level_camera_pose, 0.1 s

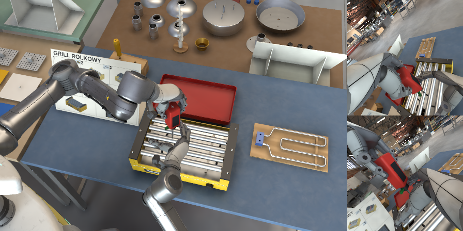R -69 1004 580, -49 34 80, 85 1 52, 104, tips 9 -10 133, 24 115 134, 6 113 135, -11 113 131. L -42 918 607, -1 100 0, -84 -1 -54, 36, tips 14 -24 134, 26 -75 135, 7 -76 135, -11 -47 60. Base. Camera 1280, -3 84 54, 100 4 0
R483751395451534580585501552104t500500500i500500500m500500500r500500500 L489729402499600500416499446036t500500500i500500500m500500500r500500500 B500500500

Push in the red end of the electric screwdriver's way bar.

R483751395450534580585500553104i501495502 L490729402500600500416500446021t501464488i498518495m500518493r500501500
